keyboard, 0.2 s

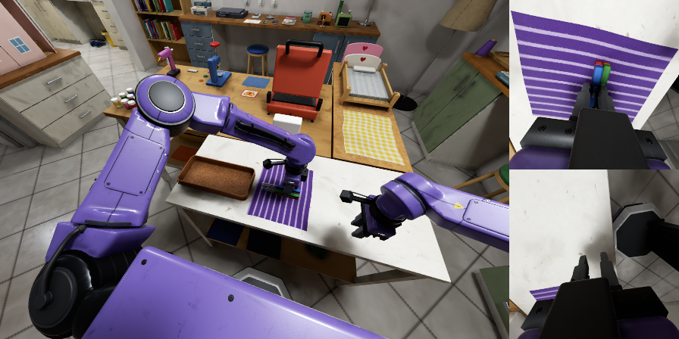R 307 511 161, 0 100 0, -28 0 -96, 24. L 127 553 330, 0 100 0, -27 0 -96, 18. Base. Camera 595, 0 80 60, 100 0 0

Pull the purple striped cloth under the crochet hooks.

R> a1 w1 L> a2 r15 s1
